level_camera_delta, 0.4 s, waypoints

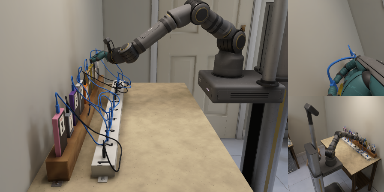R -233 238 1160, -93 37 3, 1 -5 100, 2, tips 15 28 91, 15 48 92, 5 37 55. Base. Camera 1243, 0 33 95, 100 -1 0

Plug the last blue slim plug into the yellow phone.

R499502499500500500498t500504499i501496498m500500499 B500500500
